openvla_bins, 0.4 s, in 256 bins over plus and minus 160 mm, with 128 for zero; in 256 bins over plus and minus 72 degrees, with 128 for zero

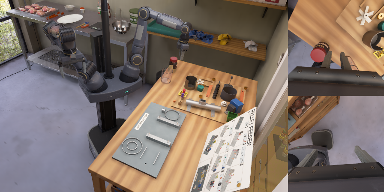R -396 -129 1192, -5 78 62, -85 29 -43, 110. L 279 -293 1590, -5 78 63, 17 62 -76, 25. Base. Camera 910, 5 -78 -62

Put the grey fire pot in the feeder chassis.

132 128 128 128 128 128 255 132 130 129 128 128 128 58 160 167 111
